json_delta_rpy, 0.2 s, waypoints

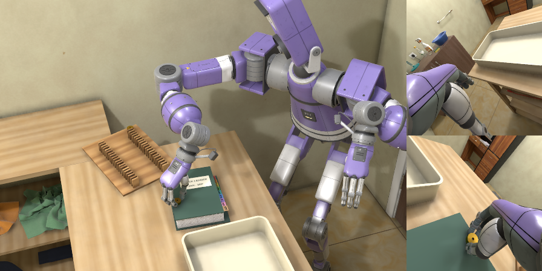R 600 -182 65, 0 1 -100, 97 -25 0, 16, tips 16 31 124, 25 62 125, 7 62 126, -10 42 56. L 421 299 204, 0 0 -100, -97 -25 0, 96, tips 15 12 123, 21 -106 124, 4 -106 125, -13 -107 122. Base. Camera 1642 659 1378, -64 -45 -62, -55 83 -4

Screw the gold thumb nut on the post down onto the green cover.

{"right": {"position": {"x": 0.3, "y": -0.2, "z": 0.1}, "rotation": {"roll": -0.6, "pitch": 0.0, "yaw": -24.1}, "grip": 0.01, "thumb": {"thumb_x": 1.5, "thumb_y": 15.6, "thumb_z": -5.0}, "index": {"index_x": -2.3, "index_y": -8.4, "index_z": -2.6}, "middle": {"middle_x": -0.8, "middle_y": -9.7, "middle_z": -4.1}, "ring": {"ring_x": 0.0, "ring_y": -0.7, "ring_z": 0.5}}, "left": {"position": {"x": 0.1, "y": 0.3, "z": -0.2}}}
